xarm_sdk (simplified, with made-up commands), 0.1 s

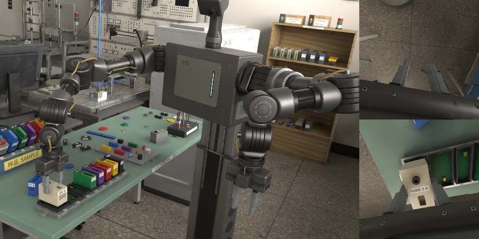R 624 -214 88, 0 0 -100, -97 -24 0, 48. L 435 437 242, 0 0 -100, -12 99 0, 39. Base. Camera 1235 837 761, -74 -60 -31, -65 75 9
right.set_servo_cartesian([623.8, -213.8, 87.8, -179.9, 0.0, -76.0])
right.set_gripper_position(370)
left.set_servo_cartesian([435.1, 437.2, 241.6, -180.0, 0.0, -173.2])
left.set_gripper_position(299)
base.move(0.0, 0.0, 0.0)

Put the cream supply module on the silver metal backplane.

right.set_servo_cartesian([624.1, -214.3, 86.7, -179.9, 0.0, -75.9])
right.set_gripper_position(301)
left.set_servo_cartesian([435.2, 437.1, 241.6, -180.0, 0.0, -173.2])
